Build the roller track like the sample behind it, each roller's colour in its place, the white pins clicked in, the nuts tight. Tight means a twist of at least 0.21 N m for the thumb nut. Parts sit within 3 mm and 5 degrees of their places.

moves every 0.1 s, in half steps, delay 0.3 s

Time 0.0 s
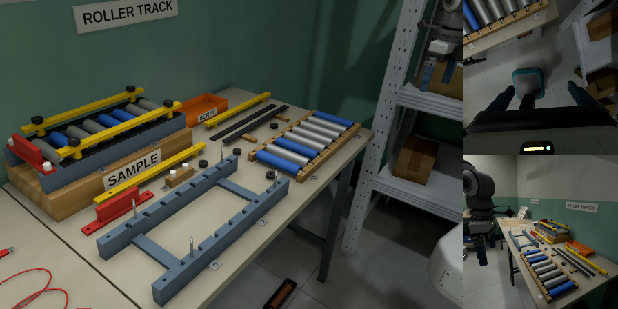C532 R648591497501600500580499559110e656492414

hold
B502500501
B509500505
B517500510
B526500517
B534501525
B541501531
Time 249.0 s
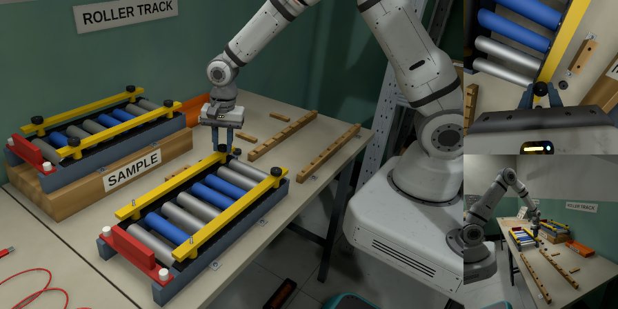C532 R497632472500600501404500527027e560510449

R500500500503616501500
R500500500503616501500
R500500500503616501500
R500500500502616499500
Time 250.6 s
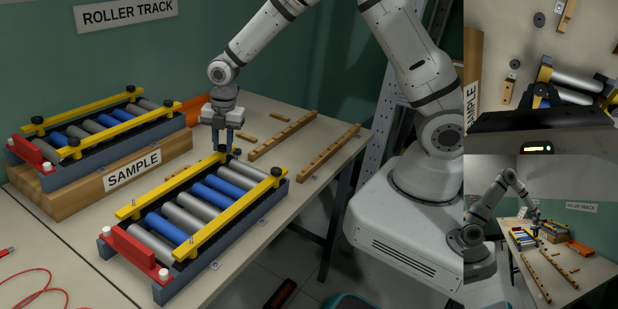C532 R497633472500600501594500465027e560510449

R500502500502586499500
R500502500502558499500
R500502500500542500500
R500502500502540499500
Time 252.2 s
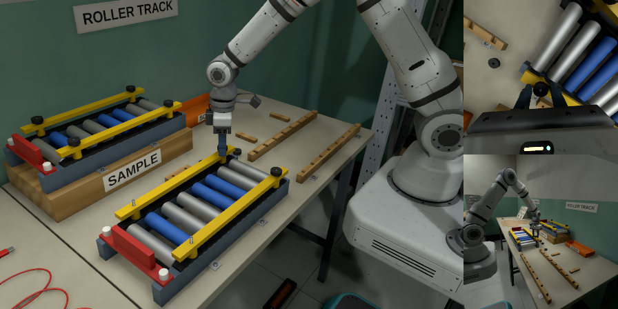C532 R497633472500600501510501400037e560511449

R500500500500386500500
R500500500500386500500
R500500500500386500500
R500500500499386498500
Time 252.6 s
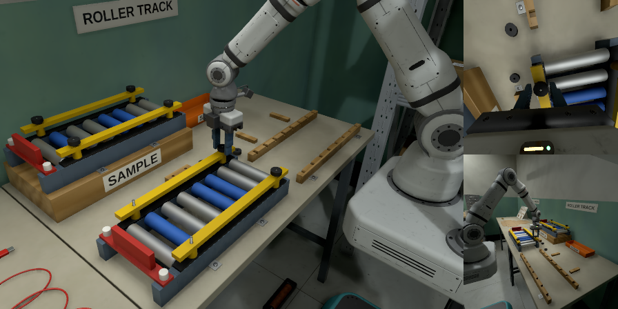C532 R497633472500600501577501436037e560511449

R500498500499392498500
R500500500500430500500
R500500500500470500500
hold
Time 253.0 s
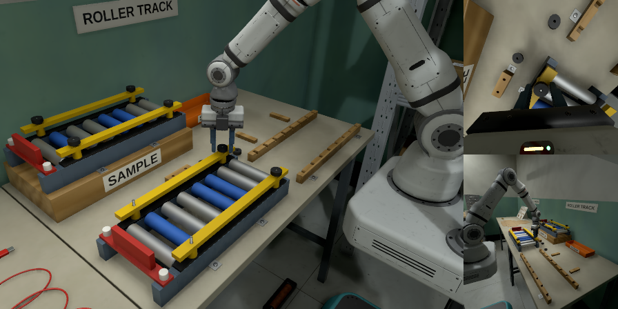C532 R496633472500600501599500510037e560511449

hold
hold
R502498499500516500482
R502498499500532500500
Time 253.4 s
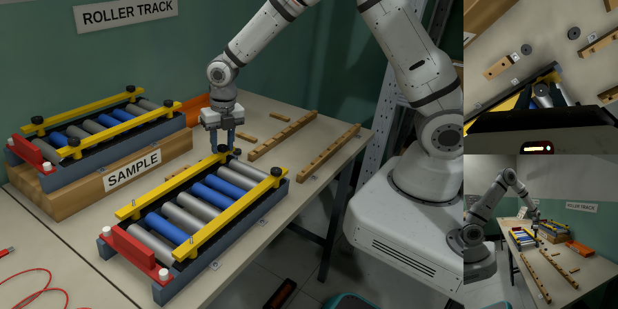C532 R496633472500600501591499541037e560511449

R500500500500544500500
R500500500501552502500
R500500500501556502500
R500500500500556500500
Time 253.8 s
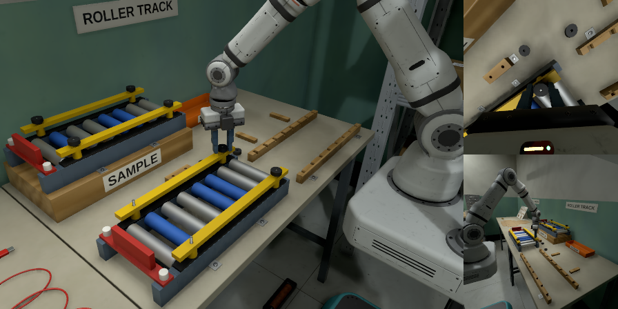C532 R497633472500600501595499531030e560511449

R500500500500556500500
R500500500500554500500
R500500500500542500500
R500500500500528500500
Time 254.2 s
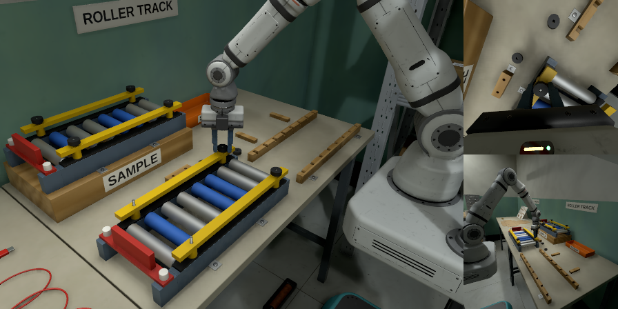C532 R497633472500600501600500495029e560511449

R500500500500520500500
R500500500500518500500
R500500500501518502500
R500500500501522502500
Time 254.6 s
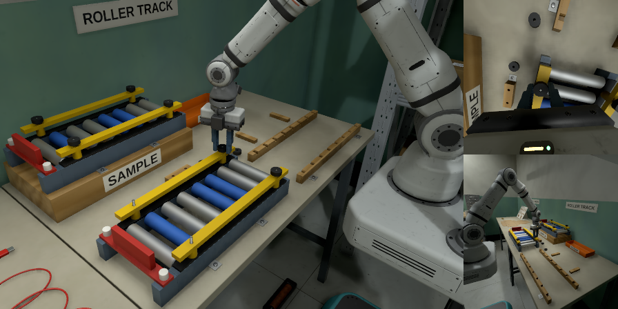C532 R497633472500600501594500465029e560511449

R500500500500534500500
R500500500501546502500
R500500500501554502500
R500500500501556502500
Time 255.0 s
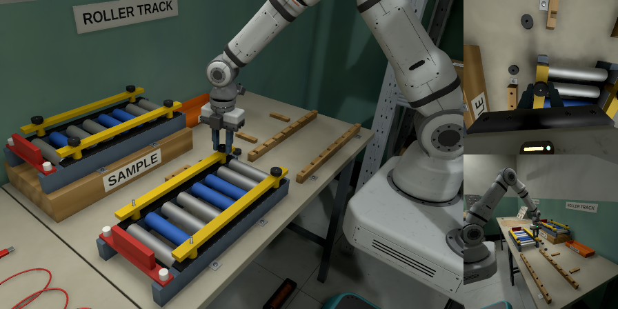C532 R497633472500600501588500453029e560511449

R500500500501556502500
R500500500501556502500
R500500500501556502500
R500500500503556501500
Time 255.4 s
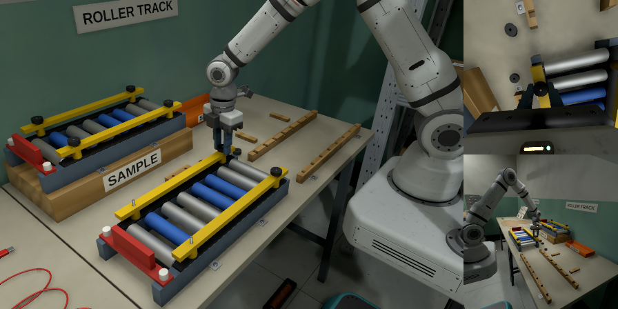C532 R497633472500600500567500425029e560511449

R500500500503556501500
R500500500503556501500
R500500500503556501500
R500500500503554501500
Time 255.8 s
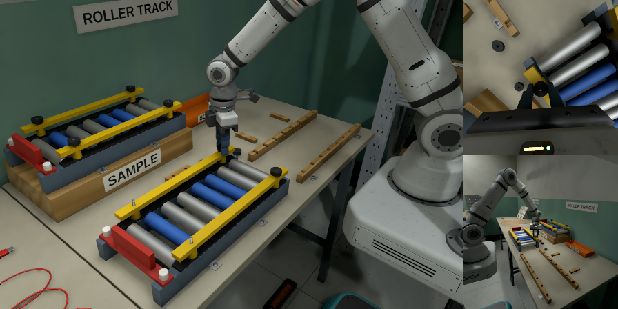C532 R497633472500600500533500406029e560511449

R500500500503534501500
R500500500502514499500
hold
hold
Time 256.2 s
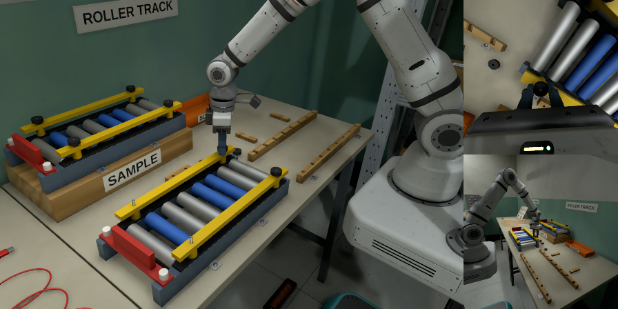C532 R497633472500600500495500400029e560511449

R500500500500500500500
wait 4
R500500500500500500510
R500500500500500500508
hold
hold
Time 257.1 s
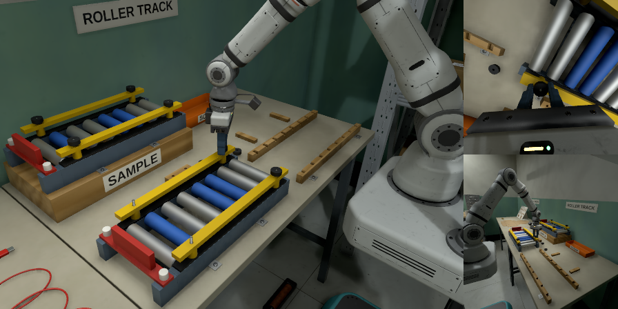C532 R497633472500600500489501401029e560511449

R500500500500496500500
R500500500500490500500
R500498500500476500500
R500498500500458500500
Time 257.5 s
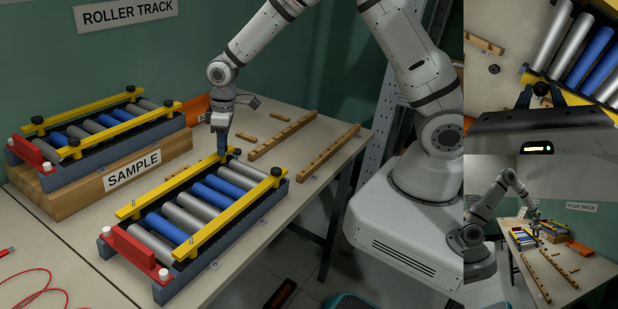C532 R496633472500600501489501401037e560511449

R500498500500442500500
R500500500500434500500
R500500500500444500500
R502500499500470500500
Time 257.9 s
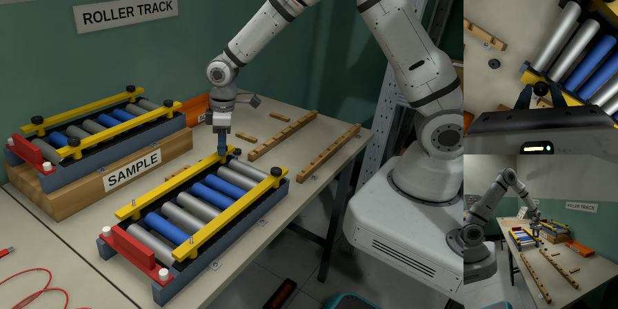C532 R496633472500600501505501400037e560511449

hold
hold
hold
R500500500500514500483
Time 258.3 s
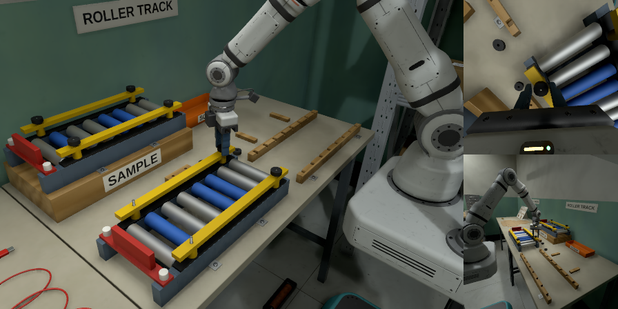C532 R496633472500600501540501408037e560511449

R500500500500530500500
R500500500500544500500
R500500500500552500500
R500500500500556500500
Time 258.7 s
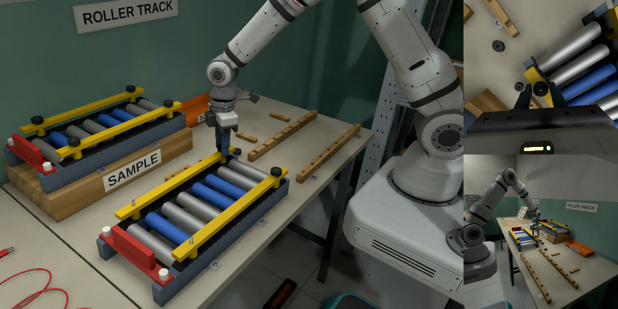C532 R497633472500600501535501406035e560511449

R500500500500554500500
R500500500500482500492
hold
hold
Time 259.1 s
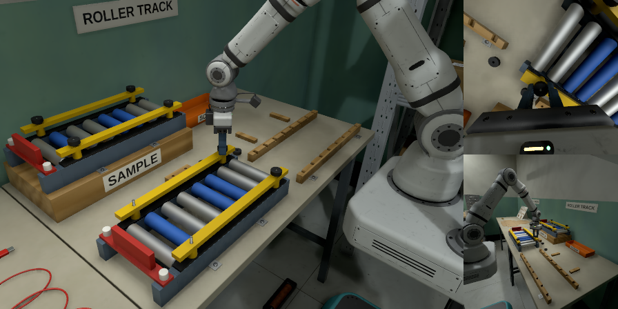C532 R496633472500600501500501400027e560511449

hold
hold
R500500500500512500500
R500500500500524500500
R500500500500532500500
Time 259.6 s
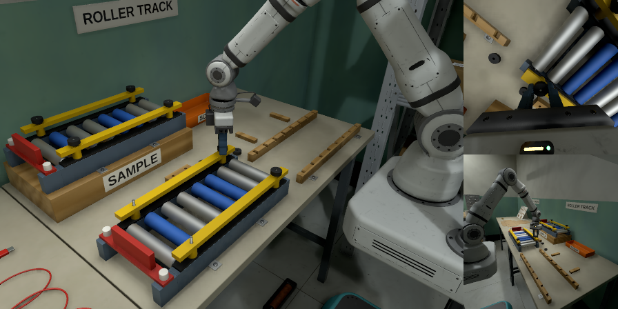C532 R496633472500600501512501401027e560511449

R500500500500532500500
R500500500500522500500
hold
hold
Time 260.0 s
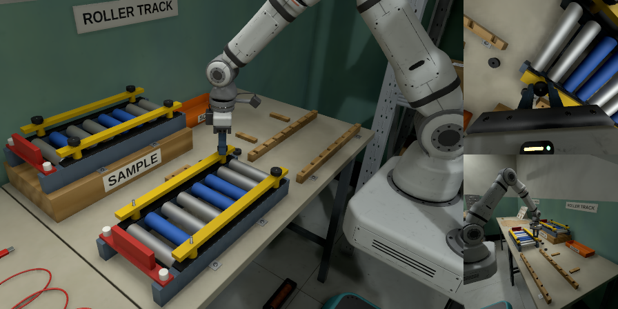C532 R496633472500600501500501400027e560511449

R500500500500504500513
hold
hold
hold
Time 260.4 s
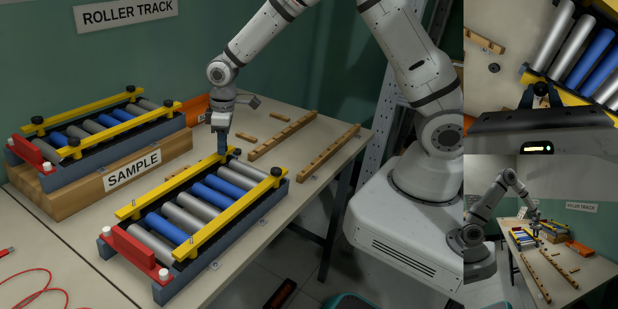C532 R496633472501600501492501400027e560511449

hold
hold
hold
hold
